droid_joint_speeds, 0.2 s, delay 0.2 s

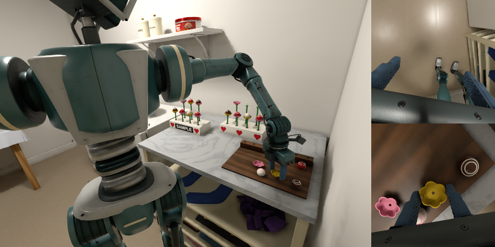R joints 97 76 124 107 -68 -51 -97, -122 -550 41, -1 -13 -99, -99 11 0, 46. L joints 82 58 -73 97 -93 100 -142, 473 317 269, 0 0 -100, 0 -100 0, 110. Torso joints 489. Base. Camera -513 -33 508, 87 -32 -38, -38 -92 -8

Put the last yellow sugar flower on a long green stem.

[0.06, -0.75, -0.41, 0.19, -0.22, -0.29, 0.45, 0.61, 0.00, 0.00, 0.00, 0.01, 0.00, 0.00, 0.00, 0.00, 0.000, 0.000, 0.000, 0.00]
